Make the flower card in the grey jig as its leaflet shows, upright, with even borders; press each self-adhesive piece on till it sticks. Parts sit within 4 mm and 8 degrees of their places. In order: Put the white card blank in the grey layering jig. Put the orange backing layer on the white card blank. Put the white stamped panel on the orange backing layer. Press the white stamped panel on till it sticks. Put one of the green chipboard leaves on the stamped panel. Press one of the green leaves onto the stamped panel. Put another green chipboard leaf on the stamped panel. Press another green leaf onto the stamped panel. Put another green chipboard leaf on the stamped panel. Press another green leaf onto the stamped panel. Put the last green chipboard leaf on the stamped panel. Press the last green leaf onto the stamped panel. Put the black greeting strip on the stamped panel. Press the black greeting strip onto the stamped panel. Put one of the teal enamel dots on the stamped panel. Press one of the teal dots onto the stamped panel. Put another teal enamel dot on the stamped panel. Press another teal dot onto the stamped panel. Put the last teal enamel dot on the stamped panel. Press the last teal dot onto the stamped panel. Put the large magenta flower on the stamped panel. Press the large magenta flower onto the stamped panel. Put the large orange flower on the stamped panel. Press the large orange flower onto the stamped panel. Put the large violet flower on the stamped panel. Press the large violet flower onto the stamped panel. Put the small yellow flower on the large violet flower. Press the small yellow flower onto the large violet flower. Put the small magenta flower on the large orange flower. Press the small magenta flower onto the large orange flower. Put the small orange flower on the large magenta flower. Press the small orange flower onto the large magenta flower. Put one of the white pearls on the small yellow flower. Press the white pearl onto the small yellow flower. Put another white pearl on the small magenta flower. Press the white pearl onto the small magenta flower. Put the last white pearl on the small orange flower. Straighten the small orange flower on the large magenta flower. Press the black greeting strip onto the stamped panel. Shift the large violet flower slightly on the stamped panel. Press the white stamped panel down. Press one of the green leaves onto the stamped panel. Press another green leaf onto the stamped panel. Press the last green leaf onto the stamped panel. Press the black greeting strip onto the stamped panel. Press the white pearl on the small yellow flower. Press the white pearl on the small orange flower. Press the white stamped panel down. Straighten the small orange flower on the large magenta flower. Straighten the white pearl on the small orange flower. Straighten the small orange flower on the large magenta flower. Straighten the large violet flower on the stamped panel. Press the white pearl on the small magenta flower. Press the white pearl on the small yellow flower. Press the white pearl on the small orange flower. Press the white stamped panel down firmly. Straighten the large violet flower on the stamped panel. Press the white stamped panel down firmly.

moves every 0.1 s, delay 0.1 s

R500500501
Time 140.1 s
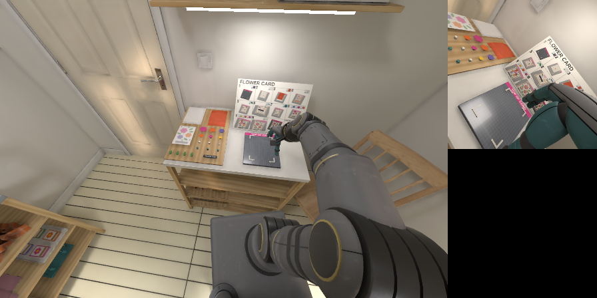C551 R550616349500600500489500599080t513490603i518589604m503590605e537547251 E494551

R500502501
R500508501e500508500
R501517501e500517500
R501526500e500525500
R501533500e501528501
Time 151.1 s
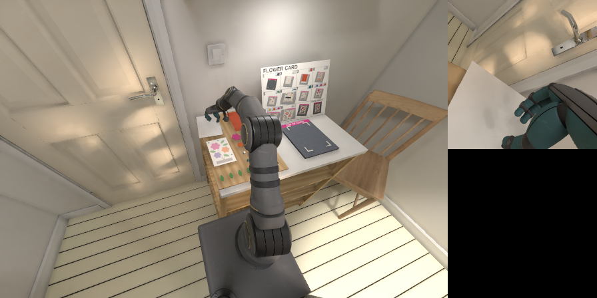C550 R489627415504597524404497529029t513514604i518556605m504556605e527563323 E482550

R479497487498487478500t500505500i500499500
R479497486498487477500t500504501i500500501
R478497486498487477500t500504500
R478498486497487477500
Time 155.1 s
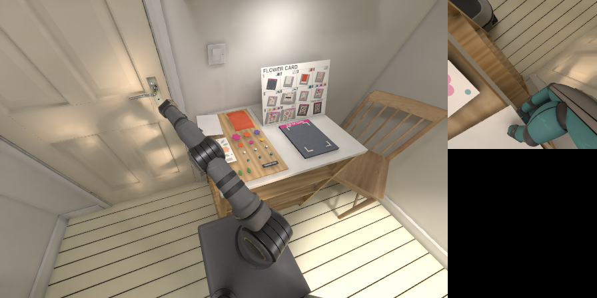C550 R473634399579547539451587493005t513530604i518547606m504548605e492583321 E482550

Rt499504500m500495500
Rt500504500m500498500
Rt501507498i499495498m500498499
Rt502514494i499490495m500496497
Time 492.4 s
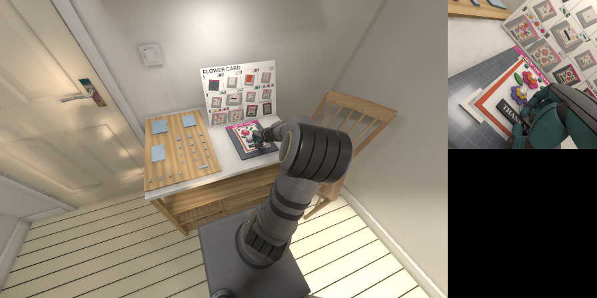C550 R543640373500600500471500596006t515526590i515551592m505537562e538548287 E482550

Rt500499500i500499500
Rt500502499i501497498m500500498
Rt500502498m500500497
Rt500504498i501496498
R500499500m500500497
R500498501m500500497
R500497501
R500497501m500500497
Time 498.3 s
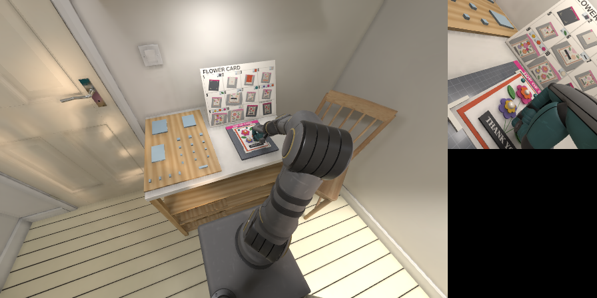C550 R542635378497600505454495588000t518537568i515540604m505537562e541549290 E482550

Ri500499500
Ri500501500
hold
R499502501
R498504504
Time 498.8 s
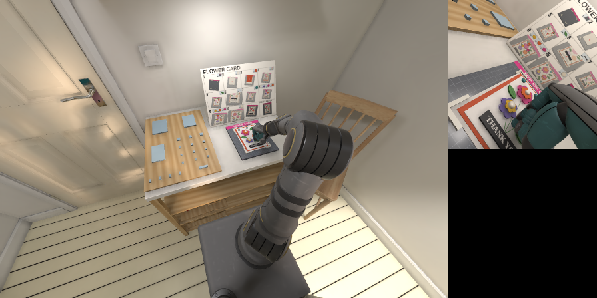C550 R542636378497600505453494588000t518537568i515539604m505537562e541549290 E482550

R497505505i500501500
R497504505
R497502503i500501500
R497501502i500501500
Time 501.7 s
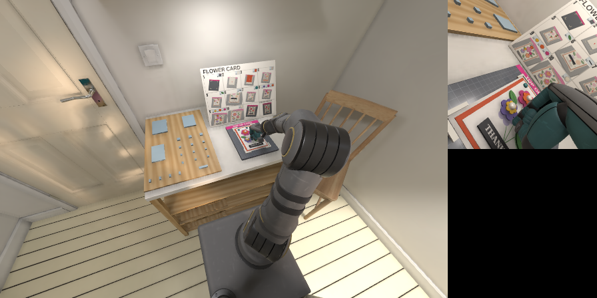C550 R539635380497600504448495585000t518537567i514543605m505537562e541549291 E482550

R496494503499477499500i500498499
R495496503499475499500i500498499
R494497503499474499500
R494497503499474499500i500498500
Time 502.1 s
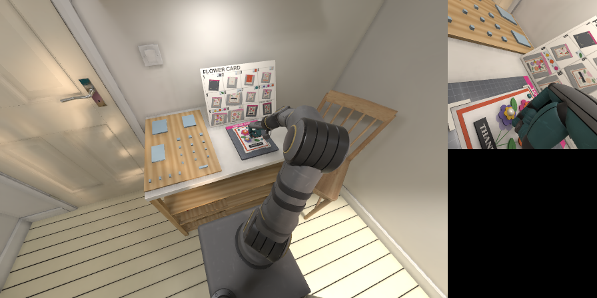C550 R537632381498600503429496570000t518537567i514540604m505537562e543551294 E482550

R494497502499474499500
R494497502499474499500
R493497502499474499500i500501500
R493497503500474499500
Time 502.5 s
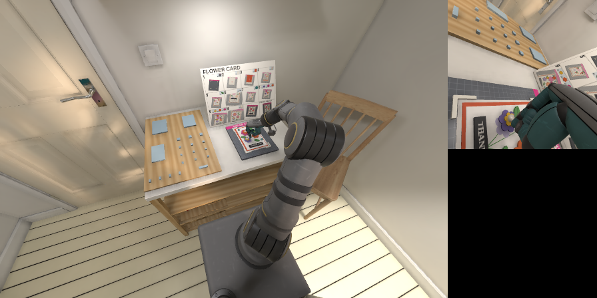C550 R536631381499600501412498547000t518537567i515539604m505537562e546554300 E482550

R494498503499474499500
R494498503499474499500
R494498503499474499500
R494497502499476499500
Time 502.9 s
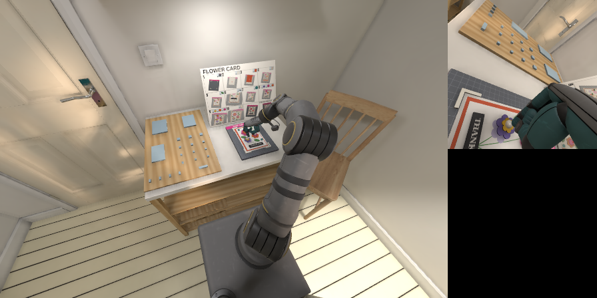C550 R533631382499600500402499520000t518537567i515541604m505537562e548558306 E482550

R496498502500483500500
R497499501500490500500
hold
hold
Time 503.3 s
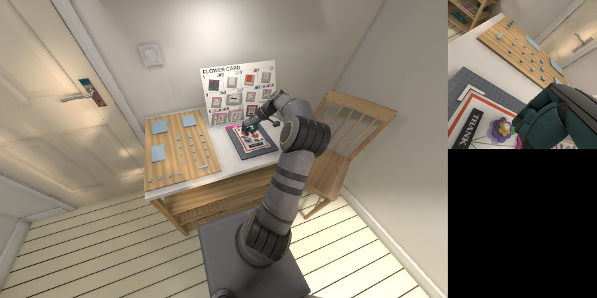C550 R532630382500600500400500502000t518537567i515541604m505537562e549562310 E482550

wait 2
Rt500500502i500502501
Rt499498515i498514504
Rt497484532i498531503
Rt496464534i499541499
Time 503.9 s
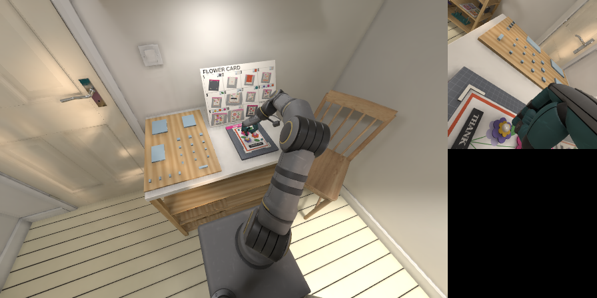C550 R532630382500600500400500501000t518537571i514544606m505537562e549562311 E482550

Rt496455522i500536496
Rt498467508
Rt499482499
Rt500493498
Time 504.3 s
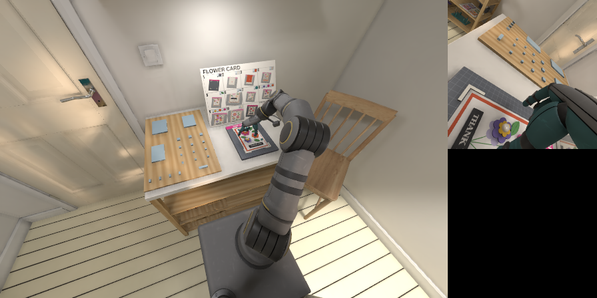C550 R532630382500600500400500501046t513502605i513584605m505537562e549562311 E482550

hold
hold
hold
R500501500t500507501i500492501
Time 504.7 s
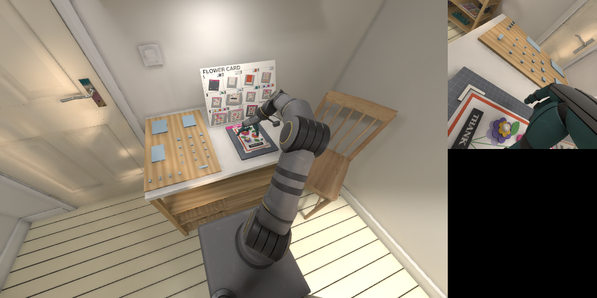C550 R532630382500600500400500501060t513490603i513589604m505537562e549562311 E482550

R500503500t500511498i500486494
R500504500t500515492i500483489
R500505500t500514487i500487487
R500505500t500510489i500491492
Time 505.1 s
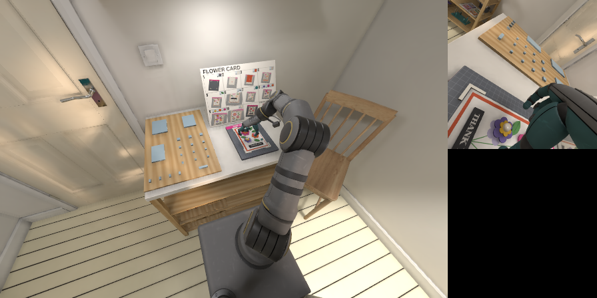C550 R532631382500600500400500501038t513504600i513572597m505537562e549562311 E482550

R500505500i500497497
R500506500i500497499
R500507500
R500508500t500503499i501496499m500500499
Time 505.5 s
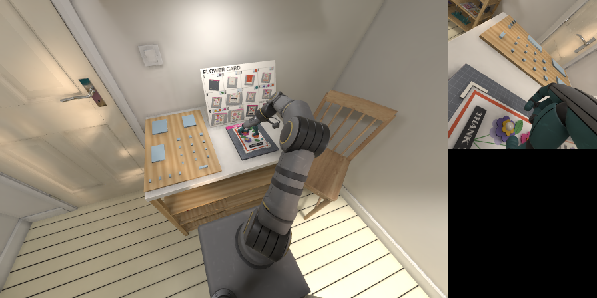C550 R532633382500600500400500501028t513511591i513566591m505537562e549563311 E482550

R500508501t500502499i500499500m499500500
R500508500i500501500m500500501
R500507500m500500501
R500505500
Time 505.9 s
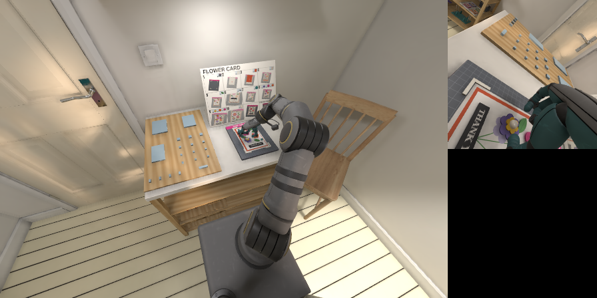C550 R532635382500600500400500501025t513513590i513565591m505537563e549563312 E482550

hold
hold
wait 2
R500504500
R500508501500499500500
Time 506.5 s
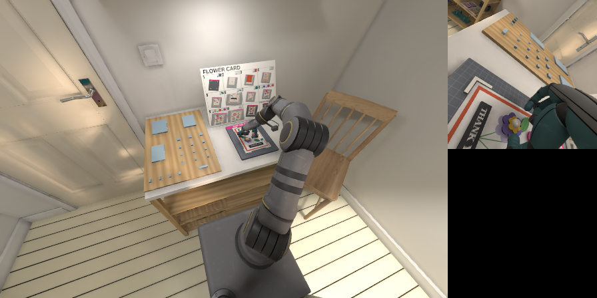C550 R532637382500600500400500501026t513513590i513566591m505537563e550564312 E482550

R500510501
R500510501
hold
hold
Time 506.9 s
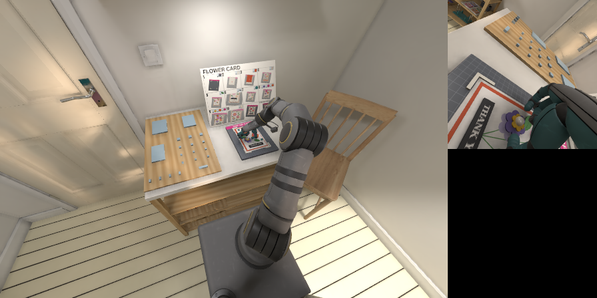C550 R532639383500600500400500500026t513513590i513566591m505537563e550565313 E482550

hold
Rt500501500i500498500
Rt500503500i500495500
Rt500504500
Ri500495500
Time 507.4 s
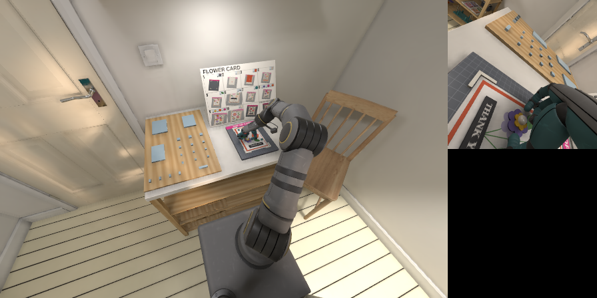C550 R532640383500600500400500500024t513514590i513564591m505537563e550565313 E482550

Ri500495500
Rt500502500
R500500500t501502500i501496500
Rt500498500i501496500
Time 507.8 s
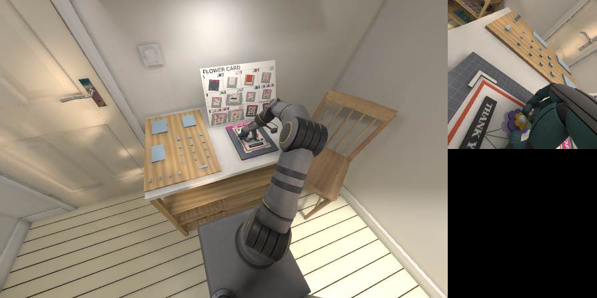C550 R532640383500600500400500500018t513517590i514559591m505537563e550565313 E482550

Rt500501500i500499500
Rt500503499i500497499m500500498
R501500500t500505499m500500497
R500497500t500505499i500496498
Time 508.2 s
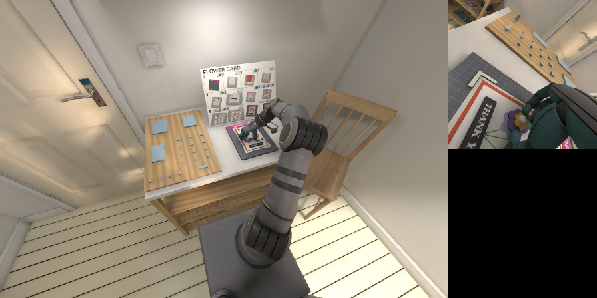C550 R532640382500600500400500500017t514518590i514557592m505537562e550565313 E482550

R500494500m500500497
R500492500500503500500t500503499m500500497
R502491499500506500500
R504494498500511500500
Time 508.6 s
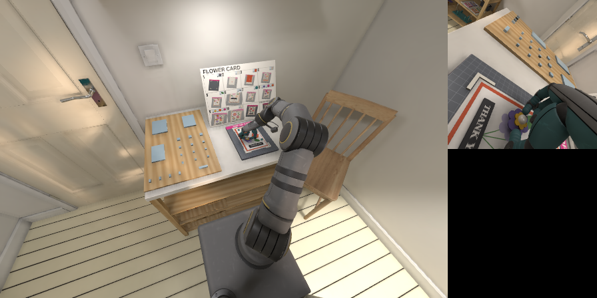C550 R532639382500600500400500501016t514519591i514558592m505537559e550564313 E482550

R505497497500515500500m500500497
R505501497500514500500
R503504498500511500500
R502504498500507500500
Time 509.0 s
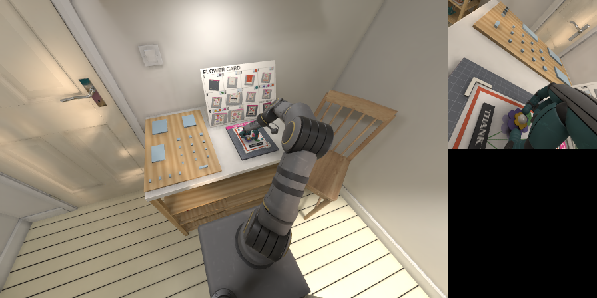C550 R534638382500600500401500516016t514519591i514558592m505537555e550561309 E482550

R501503499
hold
hold
hold
R501501500500499500500
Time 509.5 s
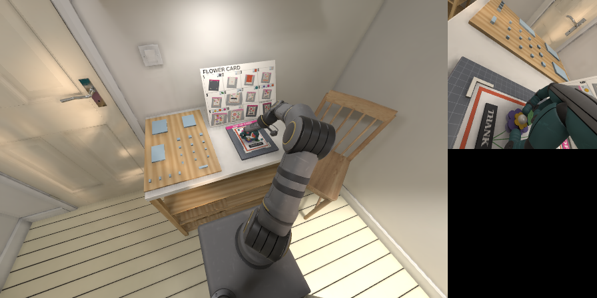C550 R534639381500600500402500520016t514519591i514558592m505537555e550560308 E482550

R501502501500498500500
R501503501
R501503501500498500500t500502499i501496499
R500502500t500501500i500499500
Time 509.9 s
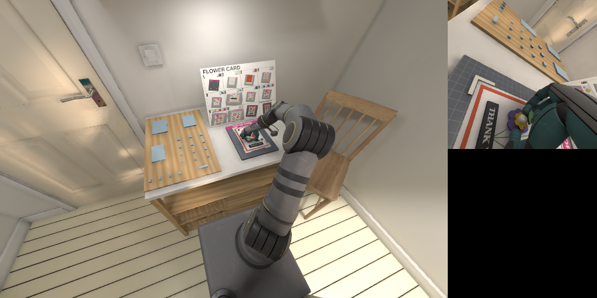C550 R534639381500600500402500519016t514519591i514558592m505537555e550561309 E482550

R500501500t500499500i500501500
Rt500498500
Rt500497500i500502500
Rt500497500i500503500
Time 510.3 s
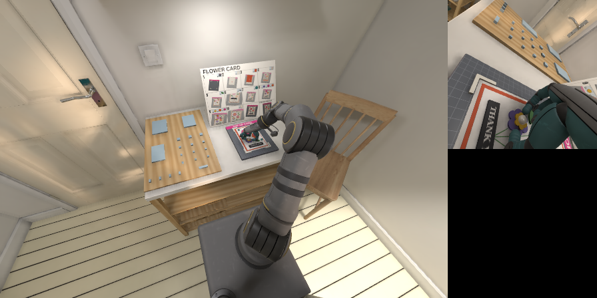C550 R534640381500600500402500518017t514518591i514559592m505537555e550561309 E482550

Rt499497500i499505500m500500503
Rm500500505
Rm500500505
Rm500500504
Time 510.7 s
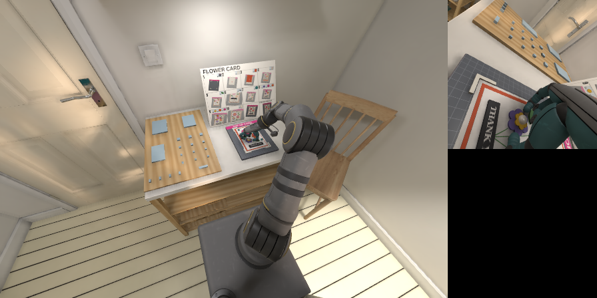C550 R534640381500600500402500518023t513514591i513563592m505537558e550561309 E482550

R500499500m500500503
R500493500
R500486500500501500500
R499482500500507500500
